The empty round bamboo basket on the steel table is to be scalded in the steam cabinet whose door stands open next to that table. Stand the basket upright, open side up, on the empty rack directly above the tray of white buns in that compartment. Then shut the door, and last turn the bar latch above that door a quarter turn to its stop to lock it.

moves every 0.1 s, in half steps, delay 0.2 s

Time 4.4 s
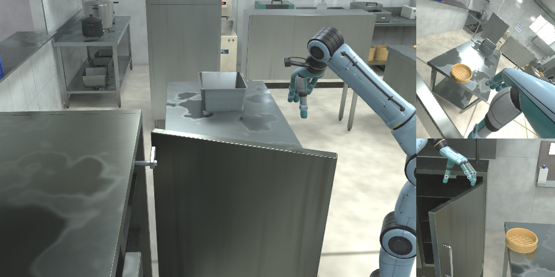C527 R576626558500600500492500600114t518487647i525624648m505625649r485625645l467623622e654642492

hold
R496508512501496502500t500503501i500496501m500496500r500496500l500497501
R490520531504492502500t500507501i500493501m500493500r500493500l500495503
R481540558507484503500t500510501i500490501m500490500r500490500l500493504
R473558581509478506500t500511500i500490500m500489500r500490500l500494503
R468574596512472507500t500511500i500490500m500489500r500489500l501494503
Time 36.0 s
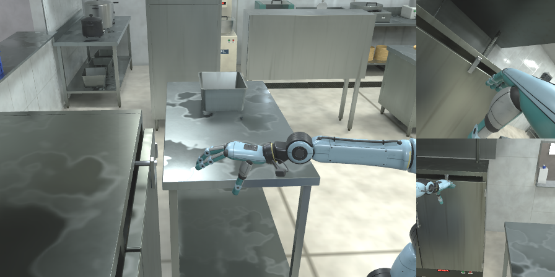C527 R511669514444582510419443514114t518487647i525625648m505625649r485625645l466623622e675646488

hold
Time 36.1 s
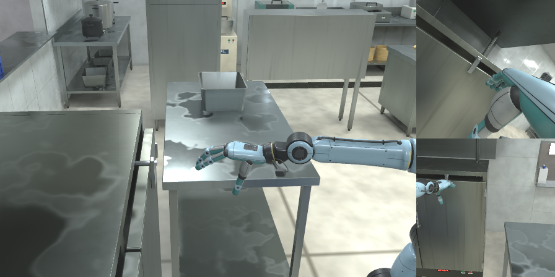C527 R511669514444582510419443514114t518487647i525625648m505625649r485625645l466623622e675646488

done
